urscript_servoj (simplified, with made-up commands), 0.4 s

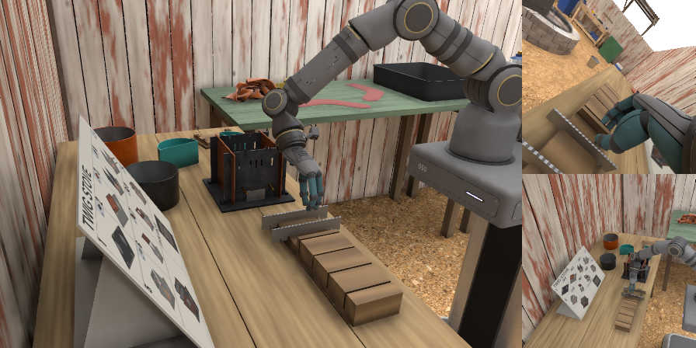R joints 13 50 -5 84 51 73 -135, 497 0 90, 0 17 -98, 1 98 17, 18, tips 12 24 104, 18 54 105, 4 55 105. Torso joints 585. Base. Camera 880 679 497, -34 -85 -41, -93 36 3
servoj([0.2347, 0.8796, -0.0872, 1.4579, 0.8942, 1.2779, -2.3500])
rq_move(197)
set_thumb([0.012, 0.024, 0.104])
set_index([0.018, 0.054, 0.105])
set_middle([0.004, 0.055, 0.105])
set_torso([0.585])
set_base([0.000, 0.000, 0.0000])

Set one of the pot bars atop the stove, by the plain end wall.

servoj([0.2331, 0.9129, -0.0818, 1.4372, 0.8934, 1.2710, -2.3643])
set_thumb([0.013, 0.024, 0.104])
set_base([0.000, 0.000, 0.0001])
